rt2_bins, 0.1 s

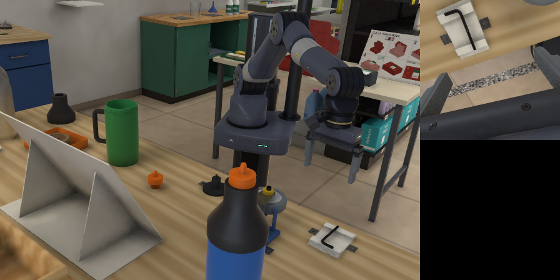R 593 311 973, 0 0 -100, -44 -90 0, 110. Base. Camera 1564 264 1438, -88 -24 -40, -28 96 5

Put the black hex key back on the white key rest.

1 128 128 128 128 128 128 1 128 128 128
